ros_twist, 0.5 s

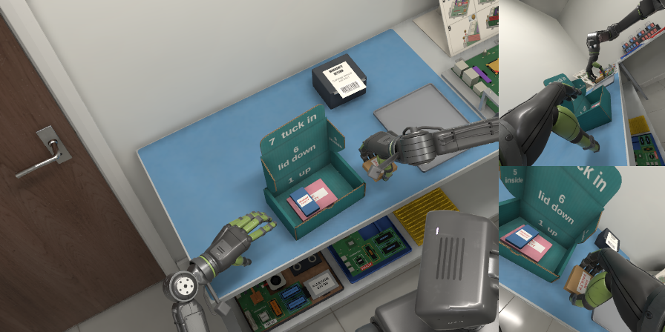R 475 -81 961, 2 0 -100, 99 17 2, 52, tips 15 12 124, 21 78 125, 4 78 125, -13 78 122, -27 74 109. L 408 264 966, 24 -62 -75, -26 70 -67, 96, tips 15 12 123, 22 -106 124, 4 -106 125, -12 -107 121, -27 -101 104. Base. Camera -217 365 2231, 55 -11 -83, -38 -92 -13

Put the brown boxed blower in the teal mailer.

right_twist: {linear: {x: -0.004, y: 0.204, z: -0.004}, angular: {x: 0.01, y: 0.01, z: 0.02}}
right_gripper: {position: 0.037}
right_thumb: {thumb_x: 0.000, thumb_y: 0.000, thumb_z: 0.000}
right_index: {index_x: 0.000, index_y: 0.000, index_z: 0.000}
right_middle: {middle_x: 0.000, middle_y: 0.000, middle_z: 0.000}
right_ring: {ring_x: 0.000, ring_y: 0.000, ring_z: 0.000}
right_little: {little_x: 0.000, little_y: 0.000, little_z: 0.000}
left_twist: {linear: {x: 0.000, y: 0.001, z: -0.001}, angular: {x: 0.00, y: 0.00, z: 0.00}}
left_gripper: {position: 0.096}
left_thumb: {thumb_x: 0.000, thumb_y: 0.000, thumb_z: 0.000}
left_index: {index_x: 0.000, index_y: 0.000, index_z: 0.000}
left_middle: {middle_x: 0.000, middle_y: 0.000, middle_z: 0.000}
left_ring: {ring_x: 0.000, ring_y: 0.000, ring_z: 0.000}
left_little: {little_x: 0.000, little_y: 0.000, little_z: 0.000}
cmd_vel: {linear: {x: 0.000, y: 0.000}, angular: {z: 0.000}}
